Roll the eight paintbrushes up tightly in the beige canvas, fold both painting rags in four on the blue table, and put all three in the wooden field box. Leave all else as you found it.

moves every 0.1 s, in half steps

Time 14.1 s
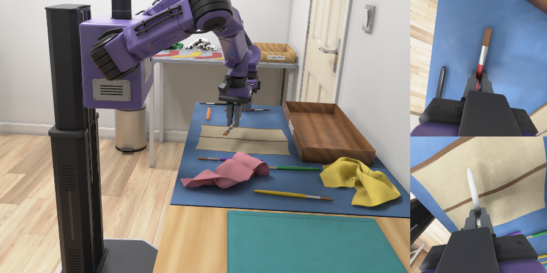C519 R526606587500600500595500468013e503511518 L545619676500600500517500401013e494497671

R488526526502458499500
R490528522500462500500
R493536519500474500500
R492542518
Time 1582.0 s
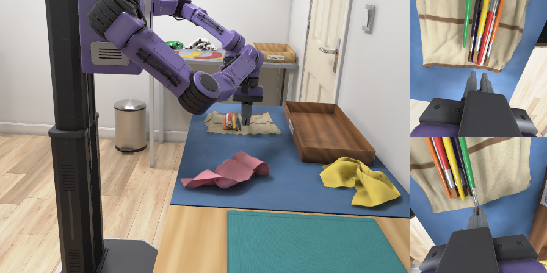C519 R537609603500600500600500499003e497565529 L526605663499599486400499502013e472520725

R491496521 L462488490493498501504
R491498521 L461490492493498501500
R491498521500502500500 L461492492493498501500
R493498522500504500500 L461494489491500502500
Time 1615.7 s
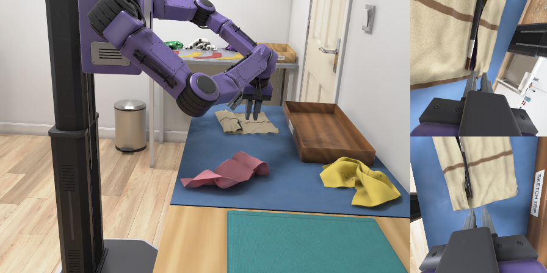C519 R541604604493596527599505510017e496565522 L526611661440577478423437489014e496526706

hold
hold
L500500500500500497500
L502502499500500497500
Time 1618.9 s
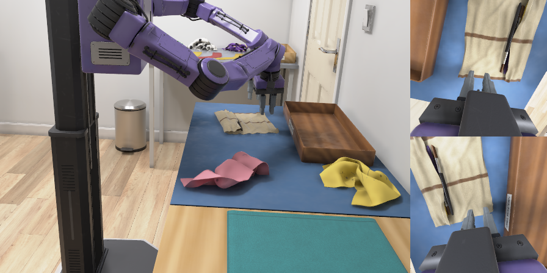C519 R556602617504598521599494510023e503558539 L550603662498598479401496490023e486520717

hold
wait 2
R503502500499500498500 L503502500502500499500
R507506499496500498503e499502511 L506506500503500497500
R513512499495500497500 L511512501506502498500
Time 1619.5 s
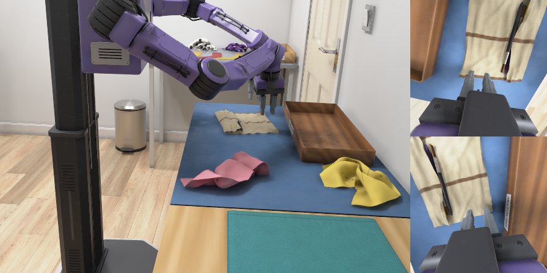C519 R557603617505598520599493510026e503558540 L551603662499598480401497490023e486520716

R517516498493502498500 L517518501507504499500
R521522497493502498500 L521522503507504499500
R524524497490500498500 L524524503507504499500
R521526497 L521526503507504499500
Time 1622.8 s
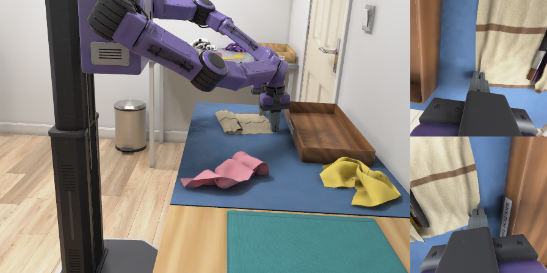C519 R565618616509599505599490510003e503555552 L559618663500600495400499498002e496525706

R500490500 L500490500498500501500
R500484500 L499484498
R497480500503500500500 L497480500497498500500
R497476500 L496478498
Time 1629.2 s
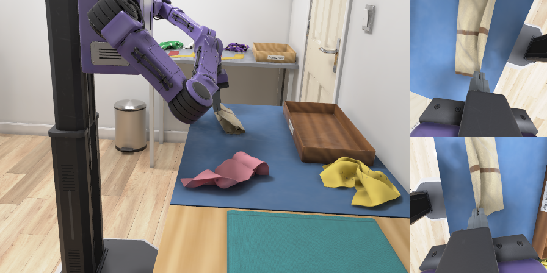C519 R513599610518596520598480510003e492568519 L509600657515596478401513490002e450522732

Re497504503 L497496500
R497494500 L497496500
R496496498
R496496498 L499496498
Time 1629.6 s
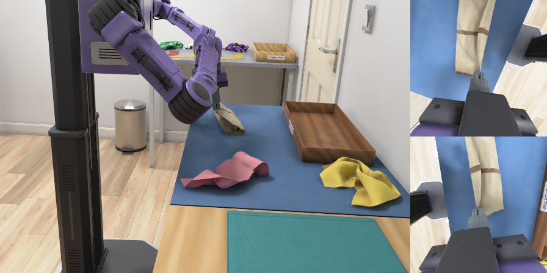C519 R512598610518596520597480510003e492569520 L508599657515596478401513490002e450522732

hold
hold
hold
hold
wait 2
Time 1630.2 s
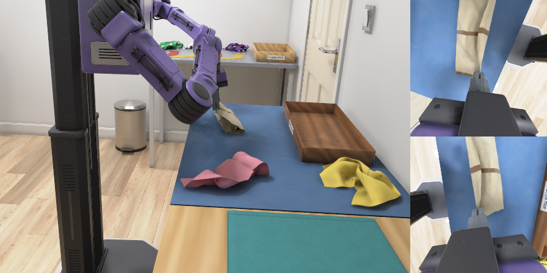C519 R512598610518596520597480510003e492569519 L508599657515596478401513490002e450522732

hold
hold
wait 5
L498502501
R497504500 L497504500
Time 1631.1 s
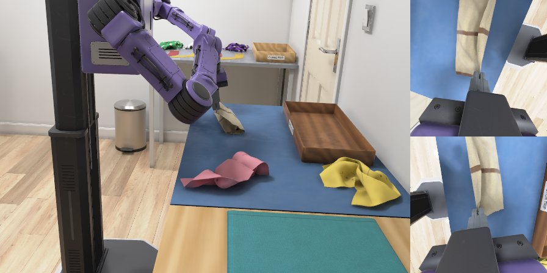C519 R512598610518596520597480510003e492569519 L508599657515596478401513490002e450522732

R494508500 L494508500
R492514499499500498500 L492512499
R489516499 L490516498502500499500
R487520498 L489518499
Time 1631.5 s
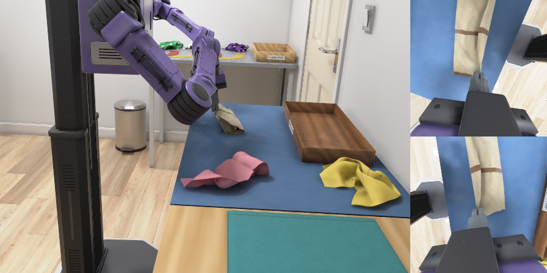C519 R511600610518596519597480510003e491569519 L507601657515596478401514490002e449522732

R487522498 L490520498
R490522498e489510499 L492520499503500500500
R492522499498500501500e489512502 L492520499
R492524499e490510504 L492522499
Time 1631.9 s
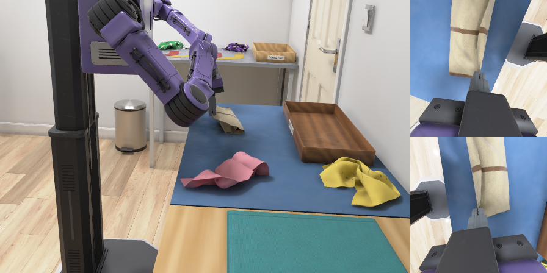C519 R509604610518596519597480510003e489571519 L506604657516597480401514490002e450523732

R492524499497500503500e493508504 L493522498503498503500
R493524498497500503500e493506504 L494522500
R496524498495502504500e494506505 L494522500505498503500
R497524500495502504500 L494524500505500503500
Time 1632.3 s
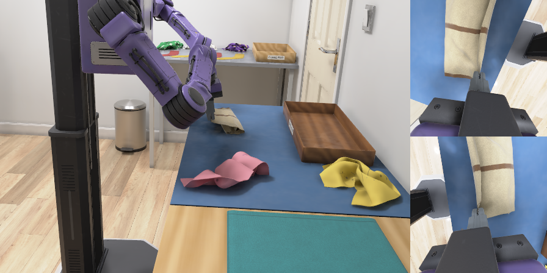C519 R508608610516597517598482510003e488572519 L505608657514597481401513489002e453523731

R497524500495500504500 L496524498505500503500
R497524500495500504500 L500524500504500505500
R500524500495500504500 L501524502504500505500
R502524499497502505500 L503524500504498505500
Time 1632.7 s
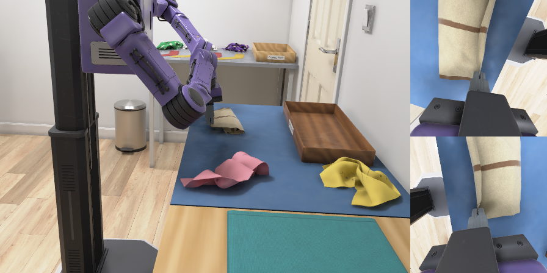C519 R508612610514598514598484510003e488572520 L504612657512598484401510490002e458523730

R503522500497500505500 L503522500505498503500
R503520500e495506507 L503520500505500503500
R503516500497500503500e497506508 L503514500
R503510500e497506505 L503510500503500503500
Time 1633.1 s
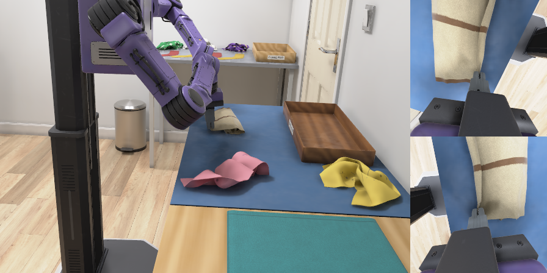C519 R508616610512599513599487511003e488573521 L505616657510599487401509490002e462523729

hold
hold
R500500500
hold
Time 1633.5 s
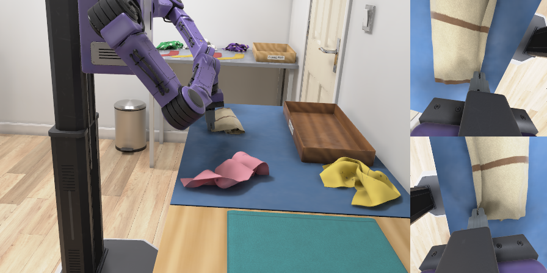C519 R508616610511599512599487510003e488573522 L505616657509599487401508489002e463524729

hold
R500500500500500500510
R500500500500500500506
hold
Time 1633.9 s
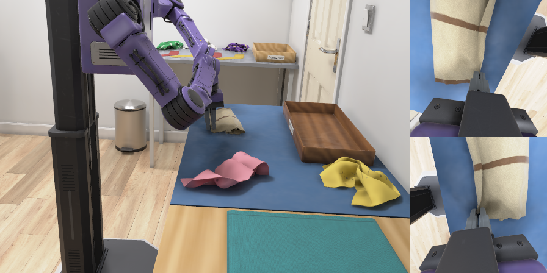C519 R508616610511599512599487510009e488573522 L505616657509599487401508490002e463524729

hold
R500500500500500500507
hold
hold
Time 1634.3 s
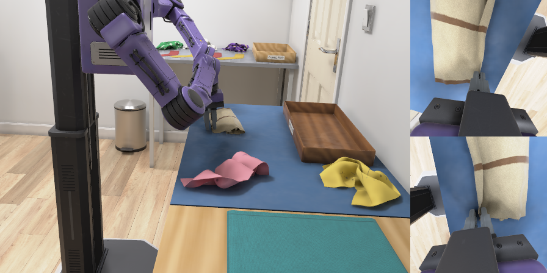C519 R508616610511599512599487510014e488573522 L505616657509599487401508490002e463524729

hold
hold
R499498498501502502500
R499496498503506503500
R500494497502508506500
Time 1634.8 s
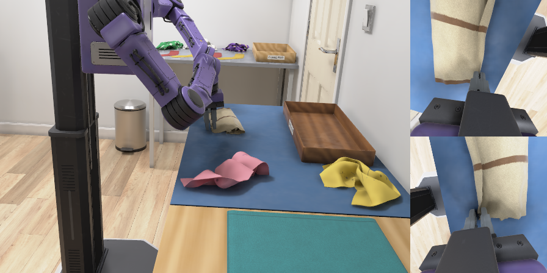C519 R508616610511599513599488508014e487573521 L505616657509599487401508490002e463524729

R499490496504512507500
R500488494505516509500
R502486493506520510500e494500490
R505486490508524512500e494500487 Le494504502
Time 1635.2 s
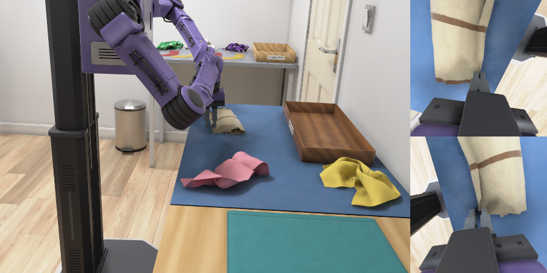C519 R509614609507599515600494499014e488573520 L505616657509599487401508490002e463524729

R505486488509528513500e493500485
R509486486510530515500e494498481
R511486485509530516503e494498481
R514486485509530516500e494498481
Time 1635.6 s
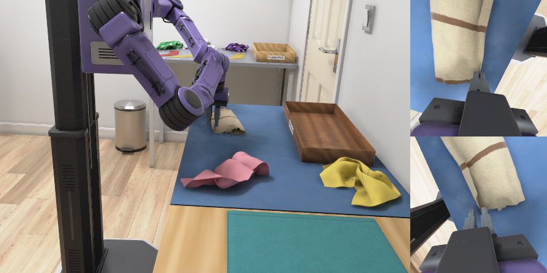C519 R510612607501598519598503481017e486573517 L505616657509599487401508490002e463524729

R514488485510530518500
R515490484512530516500
R518490484510530515500
R518492484510528515500
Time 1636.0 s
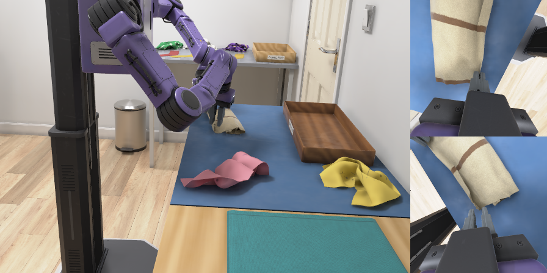C519 R513610604496597526593514465017e485572514 L505616657509599487401508490002e463524729

R521492484510528515500e490500482
R522494483512530516500e487502482
R522494483510530515500e487502482
R522496483509530516500e490500482
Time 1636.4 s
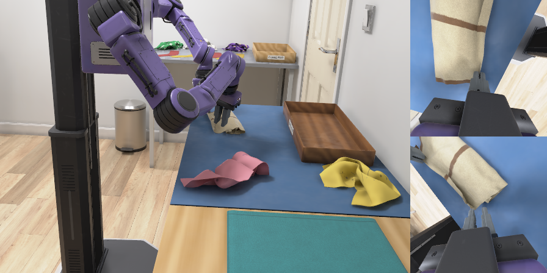C519 R516609602492594533584524451017e484572510 L505616657509599487401508490002e463524729

R522496483509530516500e491500484
R524498485512530516500e490500485
R524498485510530515503e488500484
R522500486510528515500e488502486
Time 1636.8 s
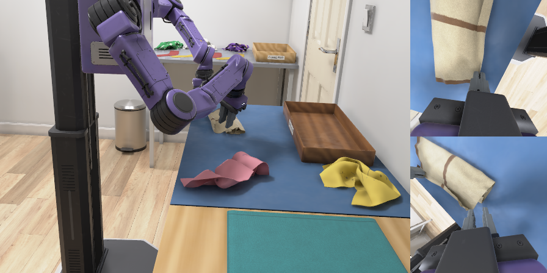C519 R521608599489591540571535439020e482572508 L505616657509599487401508490002e463524729

R521500487510528515500e491496484
R522502489512530516500e497488479
R522502489510530515500e500484476
R521502490510530515500e502484477
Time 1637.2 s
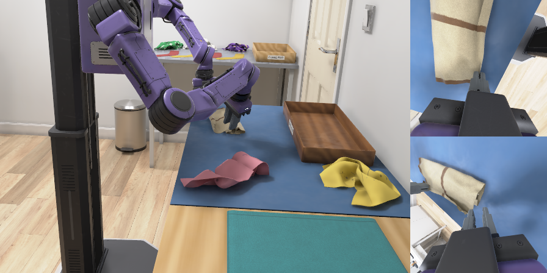C519 R524609597488587547556545430020e481571504 L505616657509599487401508490002e463524729

R519504491510530515500e499488480
R518504493510530518500e497490481
R516506494510530518500e496492483
R516506497510530515500
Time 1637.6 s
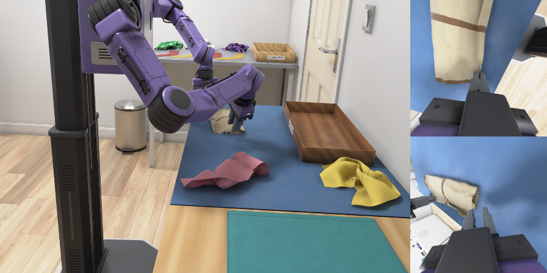C519 R527609596489584554538554425020e481569501 L505616657509599487401508490002e463524729

R514508498510530515500
R511508501510528515500e494492484
R508508501509526513500e497490484
R505506503508524512500
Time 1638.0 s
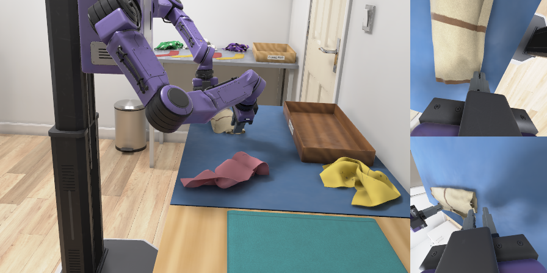C519 R529611596491579560521560423020e480568499 L505616657509599487401508490002e463524729

R505506503506522510503
R503504503506518510500
R501504504505512506500
R500502503504508505500
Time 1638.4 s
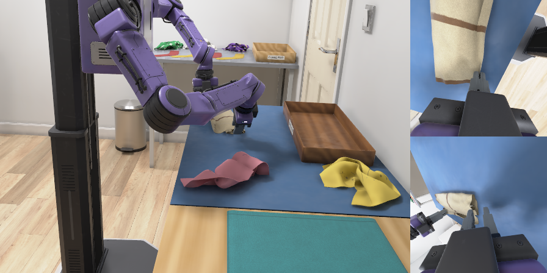C519 R530612597493577563510564424023e479568498 L505616657509599487401508490002e463524729

hold
hold
R500500500
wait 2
L500500500500500500510
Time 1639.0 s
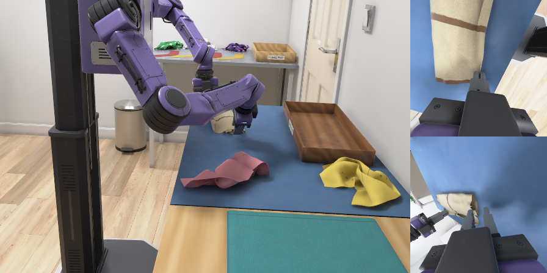C519 R530612597493577564508564424023e479568498 L505616657509599487401508490002e463524729

R500498500499498498500 L500500500500500500512
R500496500499494496500
R500492500499490493504
R498490501498486491500 L499498498
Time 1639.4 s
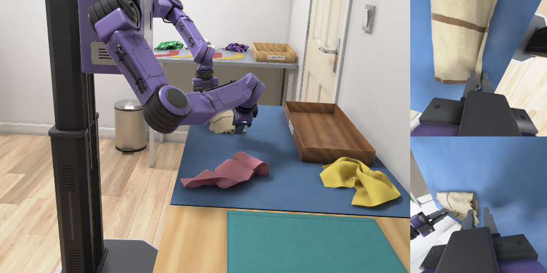C519 R530611597493577563512564424027e479568498 L505616657509599487401508490014e463524729

R498488501496482490505 L499496498
R498486504497478487500 L498494501
R500484506495476486504e512498511 L498490501497500500500
R498484510494474484500 L501488502
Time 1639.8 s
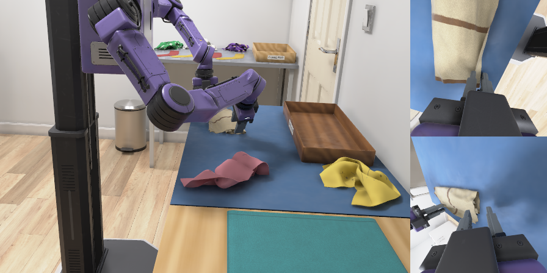C519 R529609597491579561525561425036e481567498 L505616657509599487401508490014e462524729

R496484511494472484504 L503484500496500501500
R496486514496472483500 L504482499497500503500
R498488515496472483504 L504480499497500503500
R497488518496472483500 L506480498497500503500
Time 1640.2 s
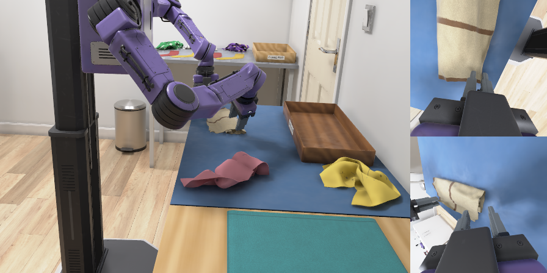C519 R529607599490581558540556428044e484566501 L505613657508599485401507489014e460523730

R497490518496472483504e518500521 L509480498495500504503
R496490522494472484500e518502524 L512480495494500502500
R496492522494472481504 L514482495494500502506
R497492524494472481500 L515484493
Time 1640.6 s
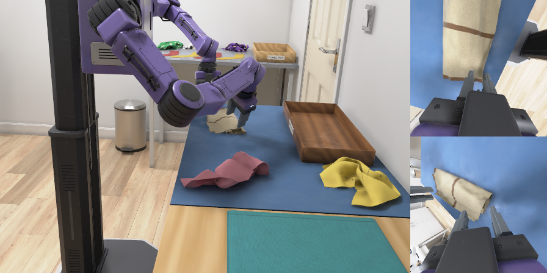C519 R528605603489584553559548435052e487566505 L507609656507598482401505489023e460523730

R495494525496472483504 L516486491497500503507
R497494527494472484500 L518486490497500503500
R497496527494472484504 L519488491495500504507
R497498527493472482500e515500529 L519490491494500502500
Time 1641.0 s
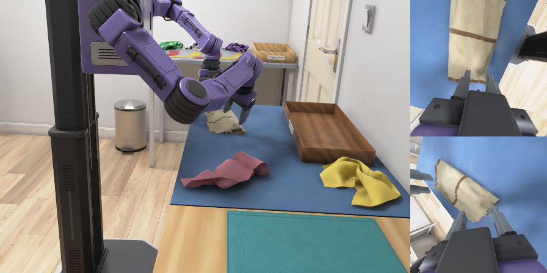C519 R528604607489587548574539445060e491565509 L510607655505598480401503489037e462522729

R495498528496472483504e512504529 L519492491494500502506
R494498529496472483500e511504531 L519492489
R495500528496472483504 L519494489496502501507
R495500528496472483500 L519494489496502501500
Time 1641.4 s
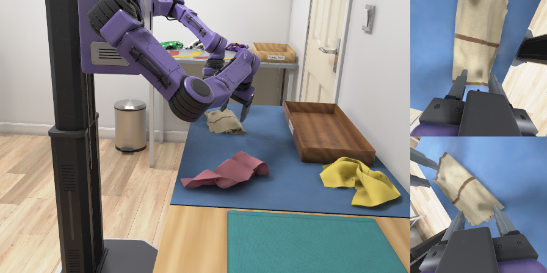C519 R527604612491589545584531456068e493565514 L513606653504597478401502489050e465521728

R497502527496472483504 L521496490497500503507
R497502527494472481500 L521496490497500503500
R497504527494472481504e511500531 L519496489497500503508
R497504527494472481500e508502530 L519498489494500502500
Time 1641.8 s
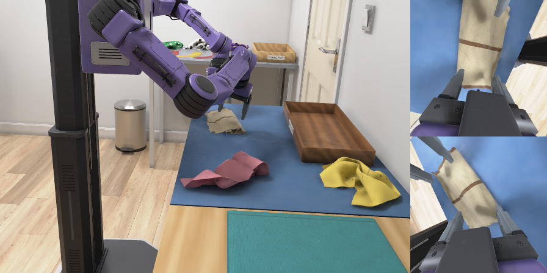C519 R526604616493591541593521470076e495564519 L516605652503597476401500490065e468521727

R498504525496472483504e507502529 L519498486494500502508
R497504524496472483500e508500527 L521500487494500502500
R497506521496472483504 L519502489494500502509
R496506520494474484500 L518504487
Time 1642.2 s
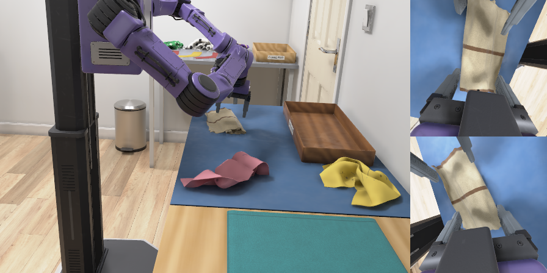C519 R526605621496593537599509488084e497565523 L520605649501596472401498490082e472521726

R497508518494474484500 L517504486494500502506
R499508517495476486500 L515506487494500502500
R501506513497478487504 L512506489494500502500
R501504510498482489500e499504511 L508506491495500504500
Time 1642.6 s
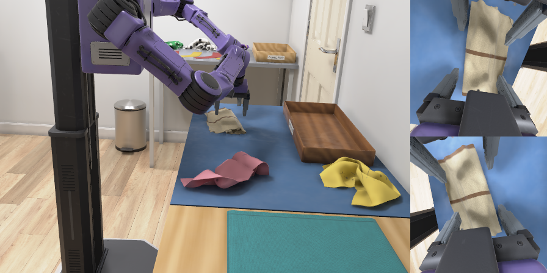C519 R525606624499594534600500502088e498564527 L523606647499595469401496490088e474521724

R500504506498486491500 L505506493
R500504503498492494500 L503504495
R500502503499494496500 L500504497497500500500
hold
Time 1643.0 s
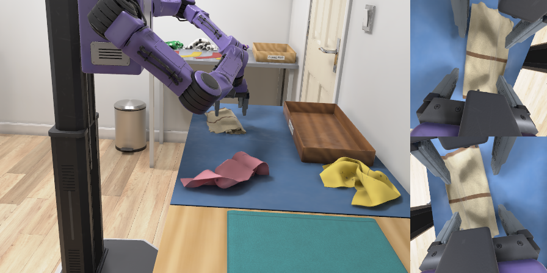C519 R525607625501595533600496509088e498564528 L524607646498595468401495490088e476521723

hold
hold
hold
R500502500 L502502499
R500506500 L500504497
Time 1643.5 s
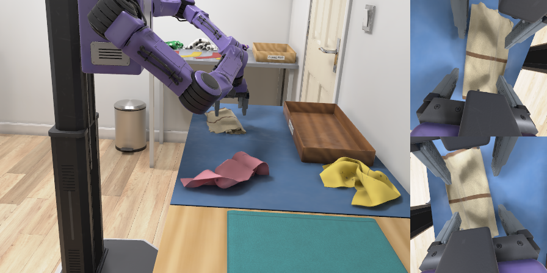C519 R525607625502594533599495510088e498564528 L524607646498594467401495490088e475521724

R501512502 L500510497
R501516504 L499516496
R501518504 L500518494
R501518504 L500520494
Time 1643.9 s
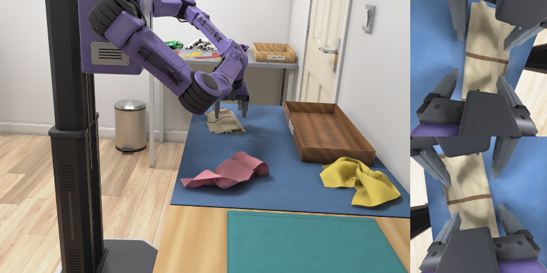C519 R526610626501594533599495510088e497565529 L524610645498594467401495490088e477522723

R501520504 L500520494
R501520504e492510507 L499520496
R501520504e491512508 L499520496
R501520504 L500520497
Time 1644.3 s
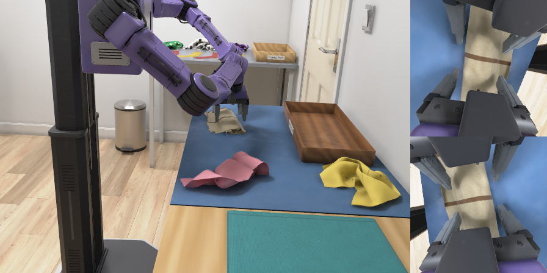C519 R526613626501594533599495510088e496566530 L524613645498594467401495490088e478523722

R501520504 L500520497
R501520502 L500518497
R498516501 L500516497
R500512500
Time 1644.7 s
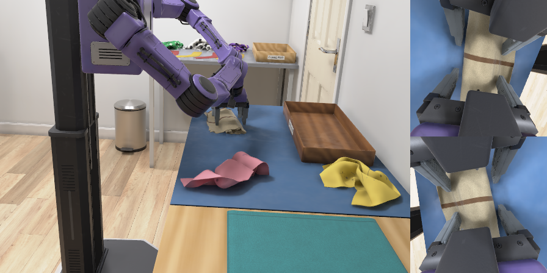C519 R526616627501594533599495510088e496567530 L524616644498594467401495490088e480524721

L500506500
R500502500
hold
hold
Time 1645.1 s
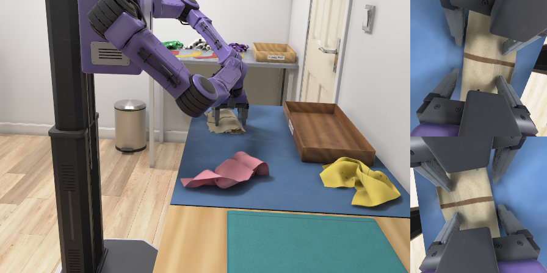C519 R526617627501594533599495510088e495567530 L524617644498594467401495490088e480524721

hold
R500500500500500500497 L500500500500500500497
R502500499
L499500498
R500500500500500500497 L497500500500500500497
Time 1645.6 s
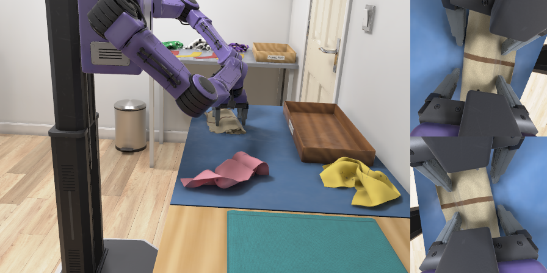C519 R526617627501594533599495510085e496567530 L524617644498594467401495490085e480524721

R497500500 L496500498
R494500500500500500497 L494500500500500500497
R494500500 L494500500
R494500500500500500497 L494500500500500500497
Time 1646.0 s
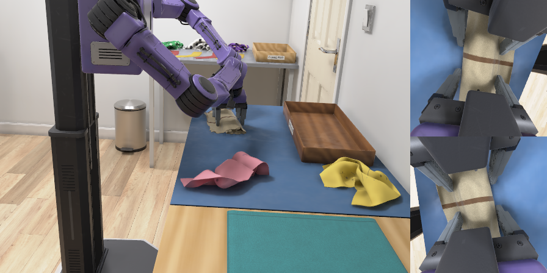C519 R526617627501594533599495510079e495567530 L523617644498594467401495490080e480524721

R494500500 L494500500
R493500498500500500497 L494500500500500500497
R493500498 L494498500
R494500500500500500497 L493498498500500500497
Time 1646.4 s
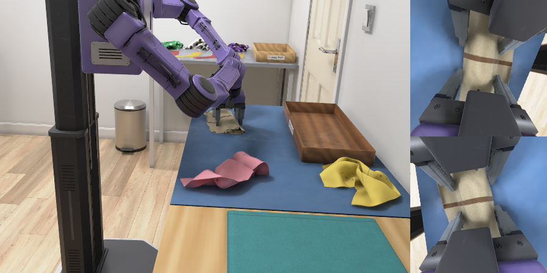C519 R525617627501594533599495510073e495568530 L522617644498594467401495490074e479524721

R494500500 L493500498
R494500500500500500497 L494500500500500500497
R494500500 L494500500
R496500498500500500497 L494500500500500500497
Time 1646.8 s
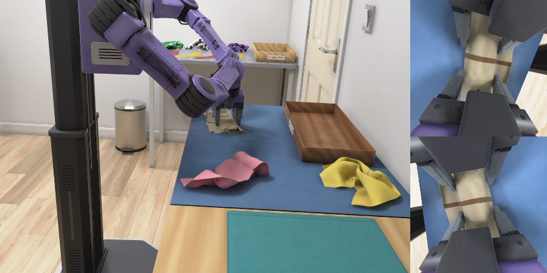C519 R524617627502594533599495510067e495568529 L521617644499594467401495490068e479524721

R497500500
R499500498500500500497
L500500500501500502497
R500500500
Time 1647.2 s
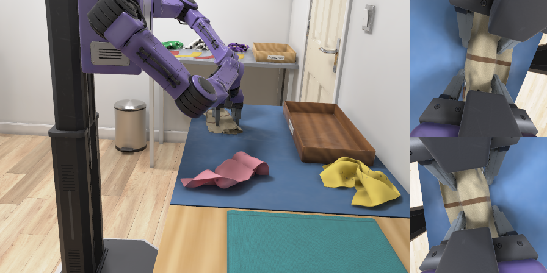C519 R523617627501594533599495510062e495568529 L521617644499594467401495490063e478524722

hold
hold
hold
hold
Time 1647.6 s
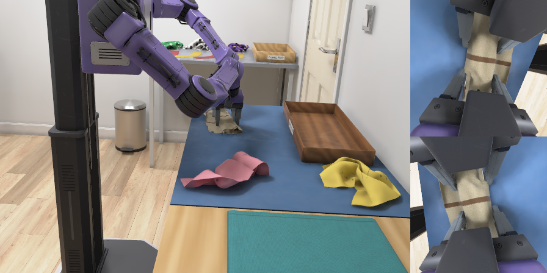C519 R523617627501594533599495510062e495568529 L521617644498595467401495490063e479524721

hold
hold
hold
hold
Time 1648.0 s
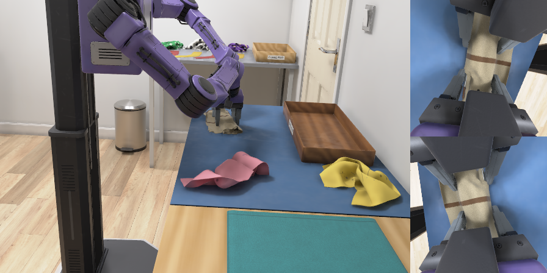C519 R523617627501594533599495510062e495568529 L521617644498595467401495490063e479524721

hold
hold
hold
hold
